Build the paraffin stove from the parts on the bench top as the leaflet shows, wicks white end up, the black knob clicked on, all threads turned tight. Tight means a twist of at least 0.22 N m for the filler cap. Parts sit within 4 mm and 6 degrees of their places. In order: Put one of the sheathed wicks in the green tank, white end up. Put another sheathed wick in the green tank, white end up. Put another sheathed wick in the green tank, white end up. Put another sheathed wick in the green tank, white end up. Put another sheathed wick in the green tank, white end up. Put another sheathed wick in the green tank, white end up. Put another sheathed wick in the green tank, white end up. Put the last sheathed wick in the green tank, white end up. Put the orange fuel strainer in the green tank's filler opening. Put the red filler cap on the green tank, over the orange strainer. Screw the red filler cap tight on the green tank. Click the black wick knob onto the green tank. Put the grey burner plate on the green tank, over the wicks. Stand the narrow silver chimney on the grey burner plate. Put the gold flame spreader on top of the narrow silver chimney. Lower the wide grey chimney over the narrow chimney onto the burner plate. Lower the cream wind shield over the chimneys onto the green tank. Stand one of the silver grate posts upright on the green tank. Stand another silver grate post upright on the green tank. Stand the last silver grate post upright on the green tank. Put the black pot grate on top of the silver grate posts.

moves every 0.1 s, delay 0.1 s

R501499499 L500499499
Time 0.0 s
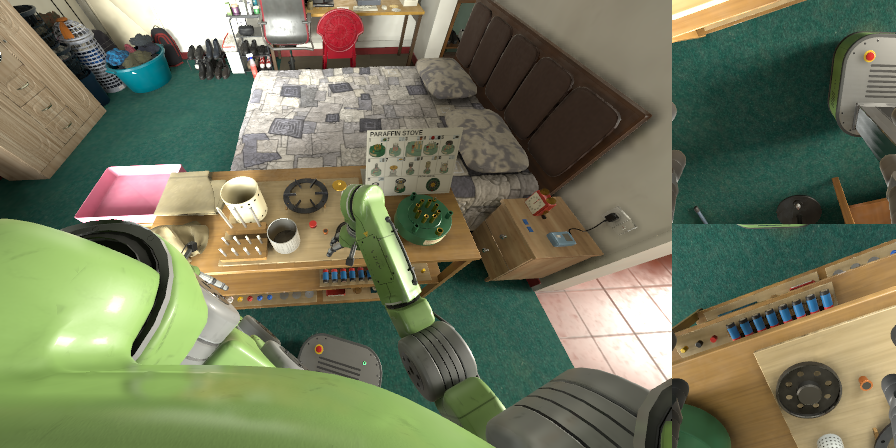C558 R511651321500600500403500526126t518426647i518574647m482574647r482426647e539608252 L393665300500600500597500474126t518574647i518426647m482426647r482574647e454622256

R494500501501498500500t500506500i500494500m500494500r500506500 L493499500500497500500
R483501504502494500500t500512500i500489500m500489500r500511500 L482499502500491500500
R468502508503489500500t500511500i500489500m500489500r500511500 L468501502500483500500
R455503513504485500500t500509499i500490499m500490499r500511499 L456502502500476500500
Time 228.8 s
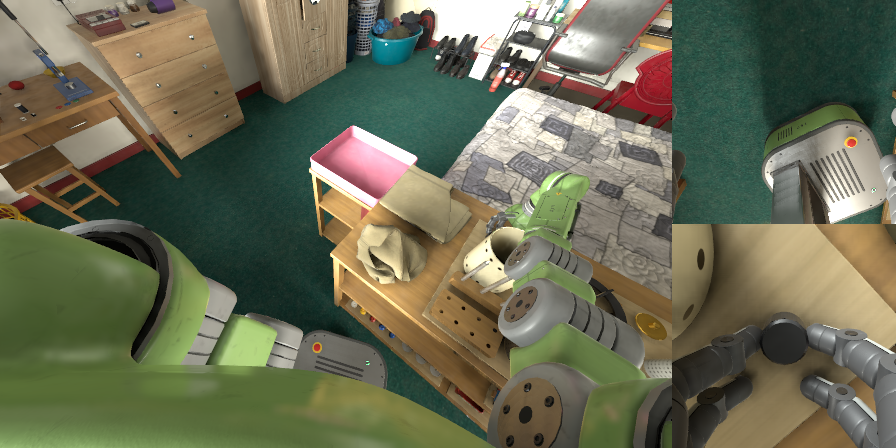C558 R640669346492600499492500600024t518481648i518521648m482517647r482471648e596597289 L373678279500600500571500571126t518574647i518426647m482426647r482574647e445631259

Rm500494500
Rm500494499
Rm500494499
Rm500494500r500505500
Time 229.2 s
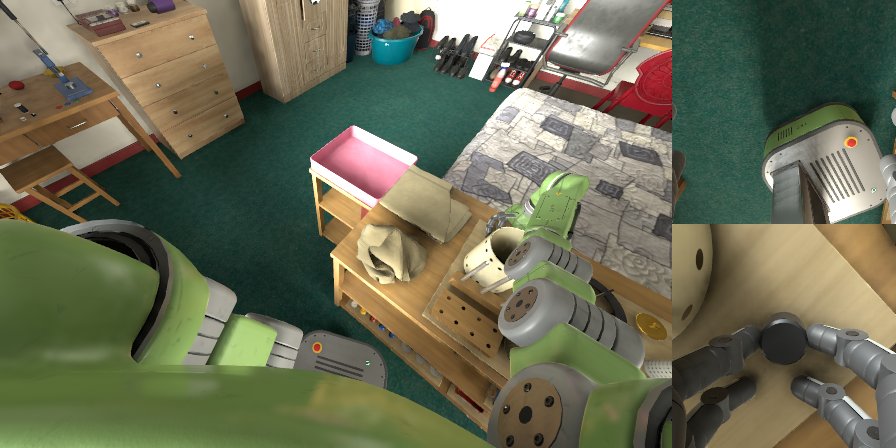C558 R640669347491600499492500600025t518480647i518521647m482511647r482475647e596597289 L373678279500600500571500571126t518574647i518426647m482426647r482574647e445631259

R499501498r500505500
Rm500496500r500505500
Rr500506500
Rr500506500
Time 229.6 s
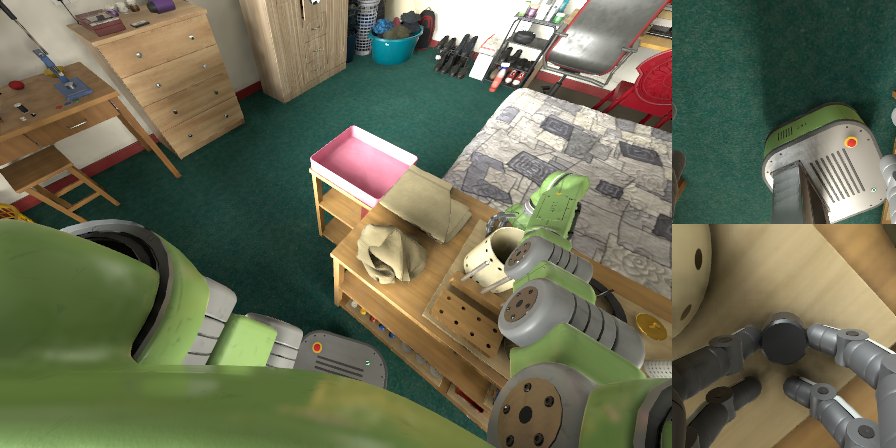C558 R640669347491600499492500600025t518480647i518521647m482507647r482478647e596597289 L373678279500600500571500571126t518574647i518426647m482426647r482574647e445631259

Rr500506500
hold
Rr500506499
Rr500507499
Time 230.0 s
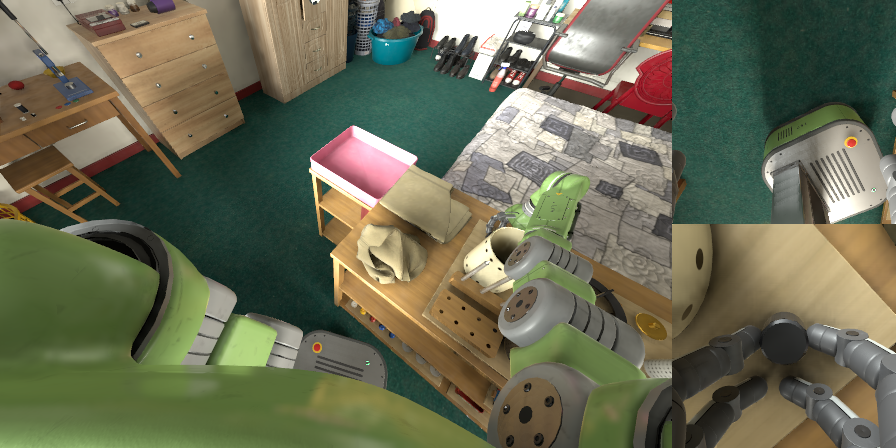C558 R640669347491600499492500600025t518480647i518521647m482504646r482481647e596597289 L373678279500600500571500571126t518574647i518426647m482426647r482574647e445631259

hold
hold
Rr500507499
hold
hold
Rr500507499
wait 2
Rr500507499
hold
Rr500507499
hold
Rr500507499
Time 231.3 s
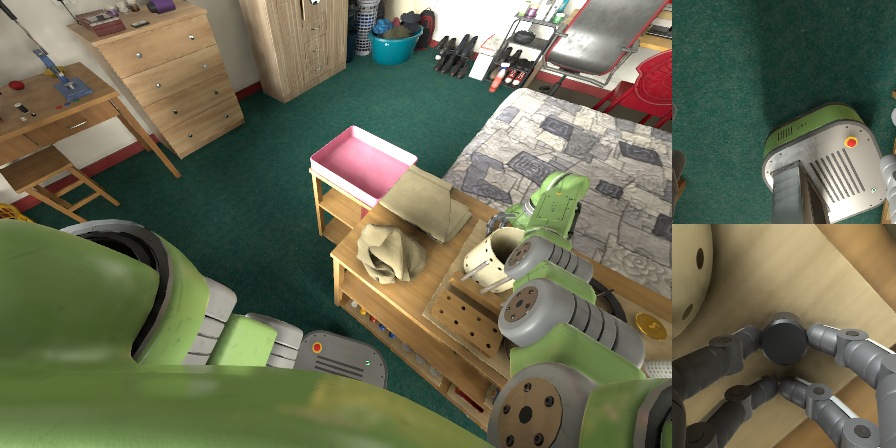C558 R640669347492600499492500600025t518480647i518521647m482504647r482489648e596597289 L373678279500600500571500571126t518574647i518426647m482426647r482574647e445631259

hold
Rr500507499
Rt500512495i500482493m500485492r500518491
Rt500523489i500467484m500471481r500532481
Rt500531484i500458475m500461470r500540471
hold
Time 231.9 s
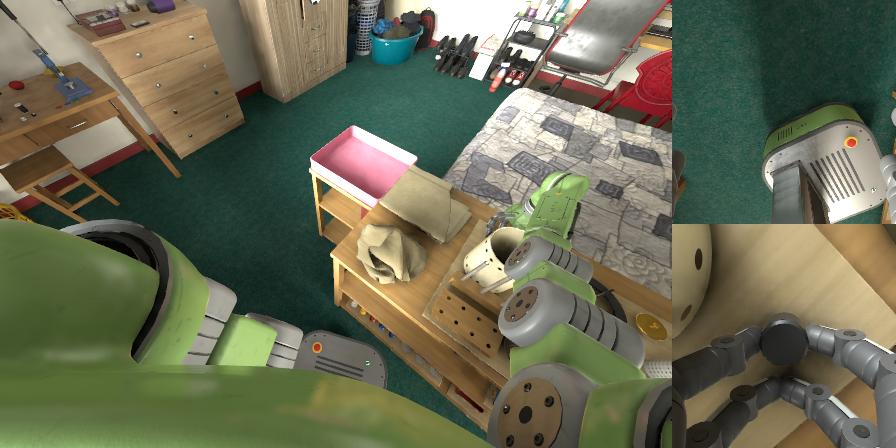C558 R640670347491600499492500600020t518483646i518519646m482502645r482492646e596597289 L373678279500600500571500571126t518574647i518426647m482426647r482574647e445631259

Rt500529485m500463471r500538472
hold
hold
R499498499 L500497500
R499492499e500492500 L500491500e500491500
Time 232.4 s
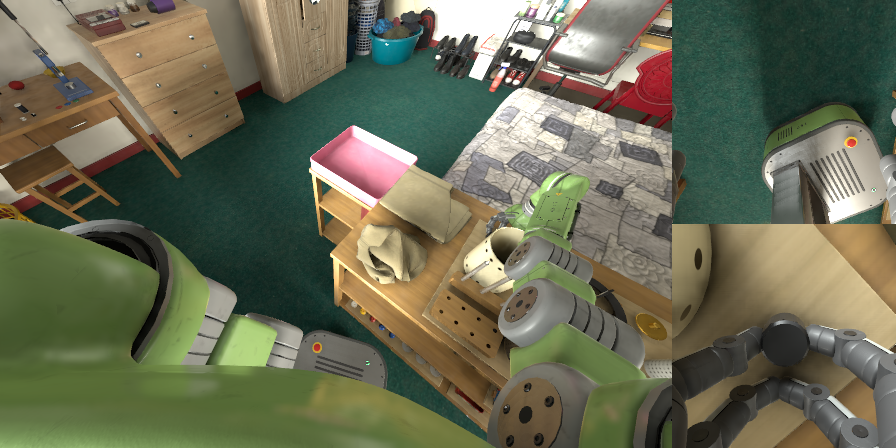C558 R640670346491600499492500600019t518483646i518519646m482501645r482492646e596597288 L373678279500600500570500571126t518574647i518426647m482426647r482574647e445631259

R499482499e500484500 L499483499e500483500
R499474498e500480499 L499477498e499478500
R499473497e500479499 L499475498e499477500
R500474498e500477500 L500475499e500477500
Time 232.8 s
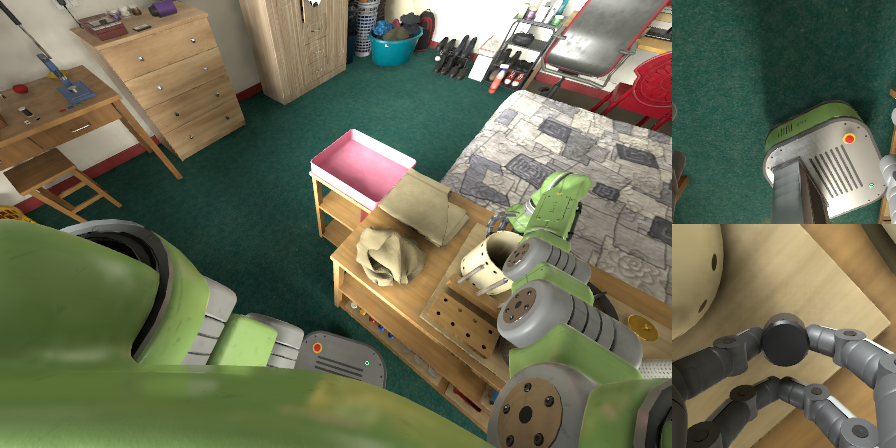C558 R639669346491600499492500600019t518483646i518519646m482501645r482492646e595599288 L373677279500600500571500571126t518574647i518426647m482426647r482574647e445632259

R499480499e501476501 L500481500e500479500
R499488499e501479502 L500489500e501484500
hold
hold
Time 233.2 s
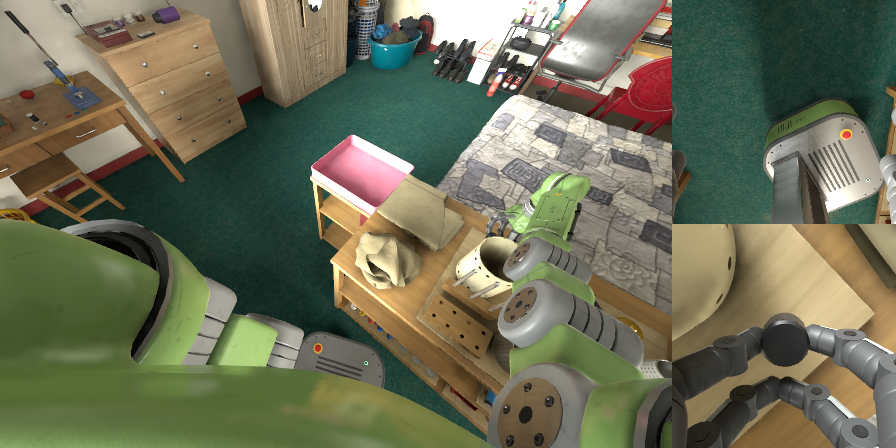C558 R639670346491600499492500600019t518483646i518519646m482501645r482492646e596598288 L373678279500600500571500571126t518574647i518426647m482426647r482574647e445631259

hold
hold
hold
R499487499
R500474498
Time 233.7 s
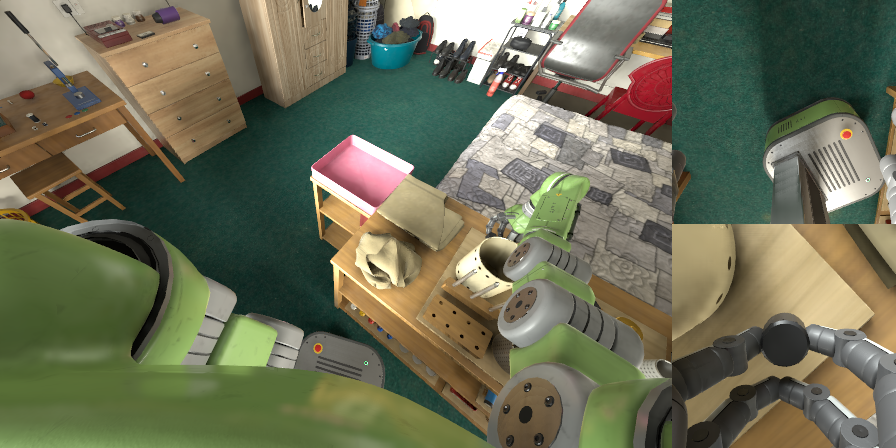C558 R639670346491600499492500600019t518483646i518519646m482501645r482492646e596598288 L373678279500600500571500571126t518574647i518426647m482426647r482574647e445631259

R504463493500497500500
R509457486500493500500
R518454476500486500500
R526456466499481500500
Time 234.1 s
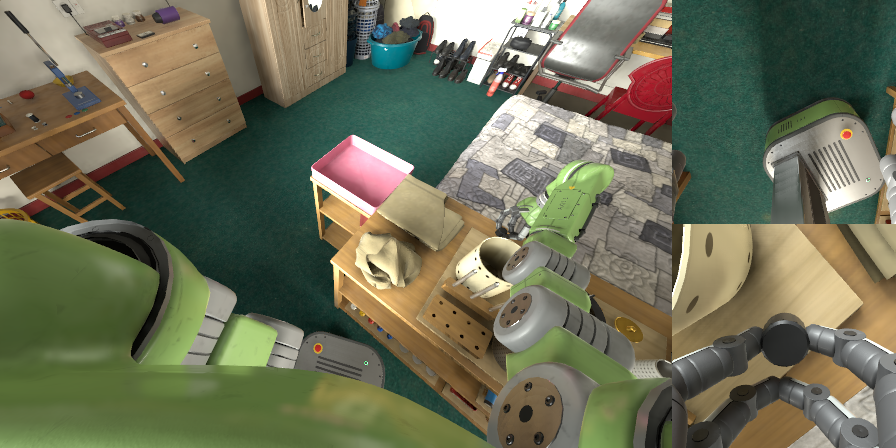C558 R641656344491600499487499599019t518483646i518519646m482501645r482492646e596599286 L373678279500600500571500571126t518574647i518426647m482426647r482574647e445631259

R528461464499478500500
R525467468499479501500
R518476476499484501500
R511484484499489500500 L499500500
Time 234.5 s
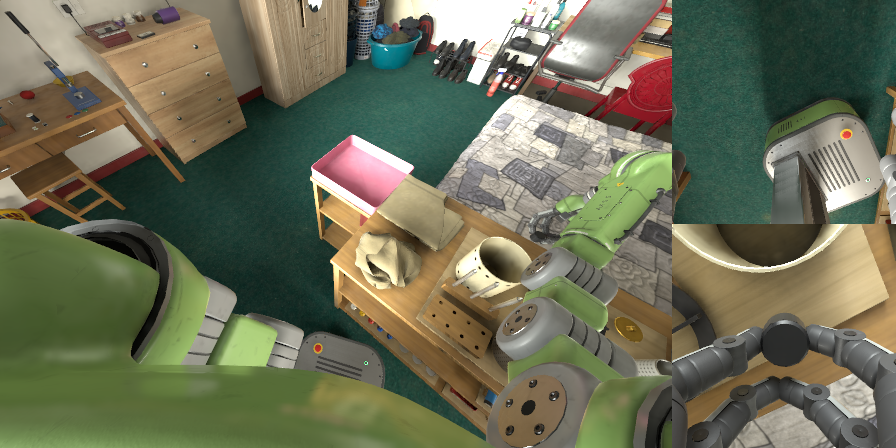C558 R652640331492600498459499591019t518483646i518519646m482501645r482492646e602596282 L373678279500600500571500571126t518574647i518426647m482426647r482574647e445631259

R504492492
R501496497
hold
hold
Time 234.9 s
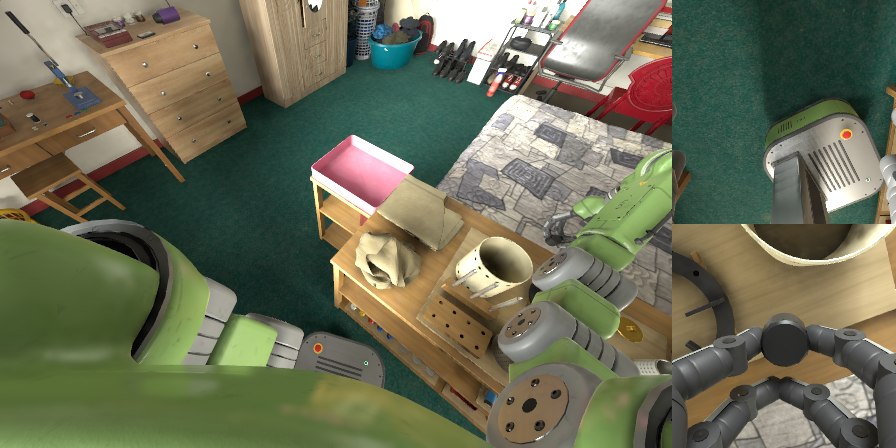C558 R655636327492600496450500587019t518483646i518519646m482501645r482492646e604593280 L373678279500600500571500571126t518574647i518426647m482426647r482574647e445631259

hold
R499499498 B498494497
B495483491
B491471484
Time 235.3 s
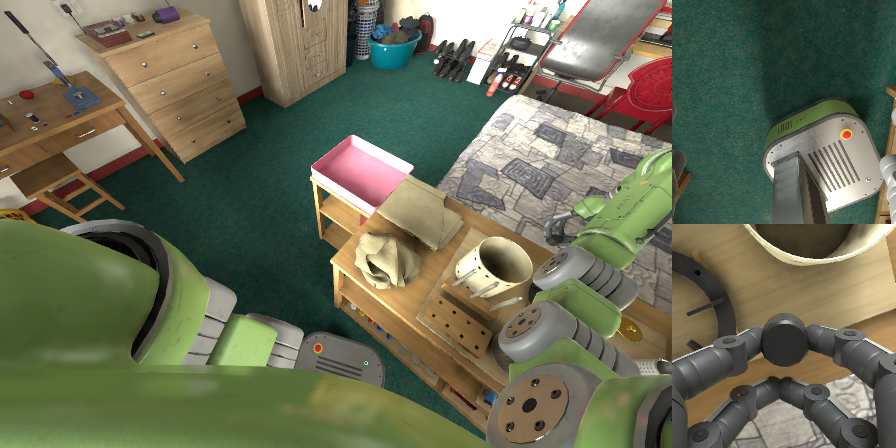C558 R656635326493600496450500587019t518483646i518519646m482501645r482492646e605593280 L373678279500600500571500571126t518574647i518426647m482426647r482574647e446631258

B488461479
B485453474
B483447471
B482443469
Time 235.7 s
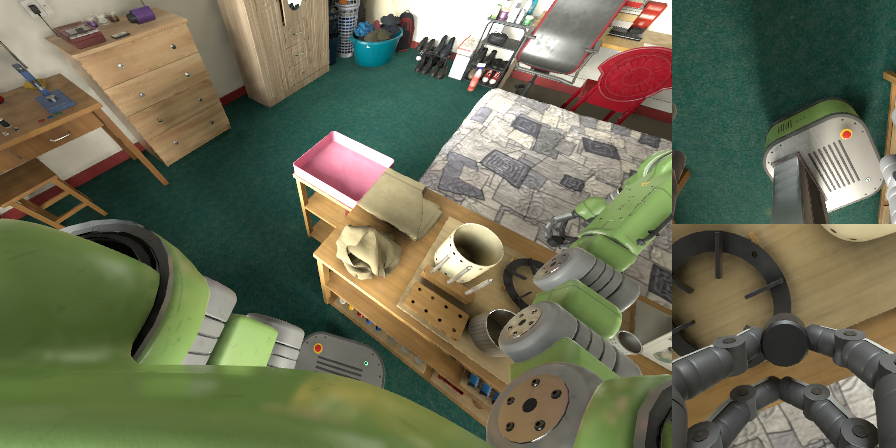C558 R657635326493600496450500587019t518483646i518519646m482501645r482492646e609593276 L374679278500600500571500571126t518574647i518426647m482426647r482574647e450631257

R497498500 B482442469
B482445470
B484450472
B486457476
